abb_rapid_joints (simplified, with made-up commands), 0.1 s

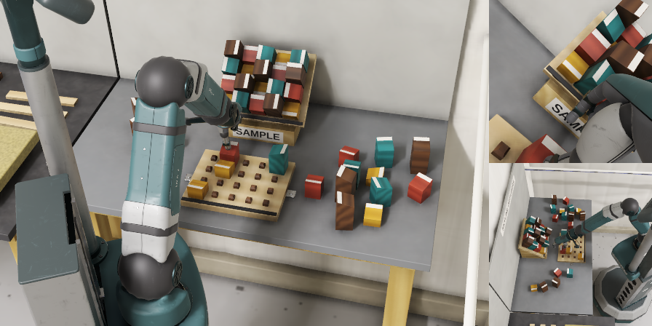R joints -60 25 114 -4 0, 330 507 84, 6 10 -99, 49 87 12, 31, tips 15 14 125, 15 79 125, 7 43 74. Torso joints 590. Base. Camera 52 -913 1270, 16 73 -66, 97 -25 -4
MoveAbsJ [-60.5,25.4,114.4,-3.7,-0.3], v10, fine, tool0;
g_MoveTo 31.3;
Set_thumb [15.3,14.5,124.9];
Set_index [15.4,78.5,125.3];
Set_middle [6.6,43.1,73.9];
Set_torso [589.9];
Set_base [0.0,0.0,0.0];

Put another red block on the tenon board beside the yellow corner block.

MoveAbsJ [-60.3,24.8,114.6,-3.5,-0.4], v30, fine, tool0;
g_MoveTo 31.0;
Set_thumb [14.8,15.1,124.8];
Set_index [15.4,78.4,125.3];
Set_middle [6.6,43.1,74.0];
